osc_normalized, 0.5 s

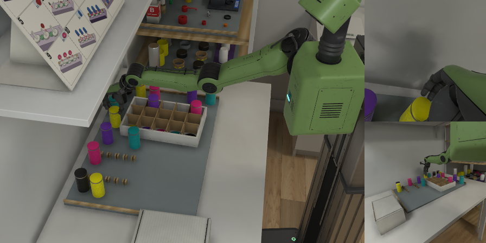R 704 -402 97, 5 7 -100, 78 -62 0, 48, tips 15 15 124, 24 78 125, 6 78 125, -10 40 66. Base. Camera 496 1047 1293, -3 -75 -66, -100 4 0

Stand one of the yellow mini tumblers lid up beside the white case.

[0.002, 0.002, -0.024, 0.000, 0.000, 0.000, 0.48, 0.001, 0.000, 0.000, 0.000, -0.045, 0.001, 0.000, -0.005, 0.001, 0.000, 0.000, 0.000, 0.000, 0.000, 0.000]
